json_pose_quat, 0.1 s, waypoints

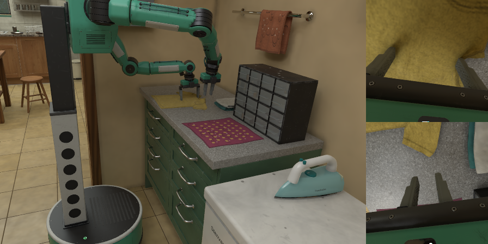R 666 -113 1028, -1 14 -99, 100 0 -1, 29. L 665 131 929, 8 0 -100, 100 0 8, 110. Base. Camera -110 -1506 1485, 38 84 -38, 92 -39 5
{"right": {"position": [0.666, -0.113, 1.028], "rotation": [0.051, -0.707, -0.704, -0.046], "gripper": 0.029}, "left": {"position": [0.665, 0.131, 0.929], "rotation": [0.027, 0.707, 0.706, 0.028], "gripper": 0.110}, "base": [0.000, 0.000, 0.000]}

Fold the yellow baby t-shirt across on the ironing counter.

{"right": {"position": [0.667, -0.113, 1.027], "gripper": 0.030}, "left": {"position": [0.687, 0.130, 0.933], "rotation": [-0.005, 0.710, 0.704, -0.010]}}
